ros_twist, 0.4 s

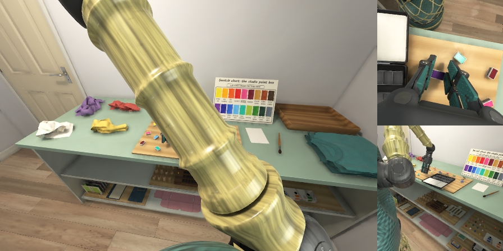R 629 -339 63, -18 28 -94, 83 56 0, 29. Base. Head -40 36. Camera 118 -57 572, 62 -52 -59, -64 -77 0

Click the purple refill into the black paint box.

twist: {linear: {x: -0.063, y: -0.121, z: 0.031}, angular: {x: -0.01, y: -0.01, z: -0.68}}
gripper: {position: 0.018}
cmd_vel: {linear: {x: 0.000, y: 0.000}, angular: {z: 0.000}}
head: {pan: 0.00, tilt: 0.00}
